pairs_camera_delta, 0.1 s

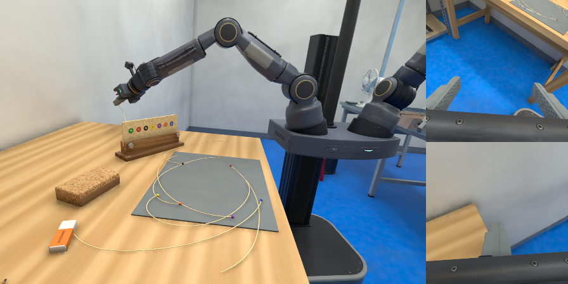R -400 -165 1004, -76 37 53, 47 -24 85, 0. L 638 -18 655, -74 65 -20, -54 -39 75, 110. Camera 1077, 7 -95 -31

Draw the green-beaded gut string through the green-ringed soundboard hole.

R: position x=-3 y=-2 z=+6 rotation rx=+0.0 ry=+0.0 rz=+0.1 | L: position x=+0 y=+0 z=+0 rotation rx=+0.0 ry=+0.0 rz=+0.0
